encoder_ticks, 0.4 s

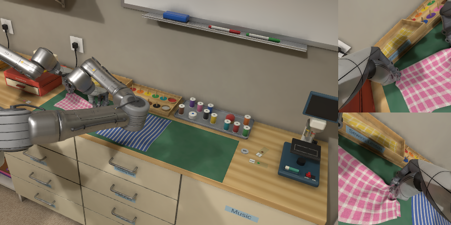R joints 66 45 -58 102 -137 89 -103, 640 -115 20, -2 0 -100, 98 -22 -2, 0, tips 18 48 132, 25 60 136, 6 58 135, -11 52 132. L joints 87 49 -96 112 47 -60 88, 677 69 45, -1 1 -100, -98 18 1, 0, tips 18 -47 134, 25 -54 136, 7 -56 136, -11 -51 132. Torso joints 608. Base. Camera -371 -855 851, 77 29 -56, 40 -92 7
2795,2560,1388,3210,495,3065,873,0,18,48,132,25,60,136,6,58,135,-11,52,132,3037,2600,952,3318,2581,1370,3054,0,18,-47,134,25,-54,136,7,-56,136,-11,-51,132,608,0,0,2048

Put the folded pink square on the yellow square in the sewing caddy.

2806,2582,1405,3244,496,3055,841,0,21,75,118,21,37,126,6,48,130,-11,53,132,3032,2611,957,3345,2541,1349,3091,0,22,-81,116,20,-33,126,6,-45,130,-11,-52,131,608,0,0,2048
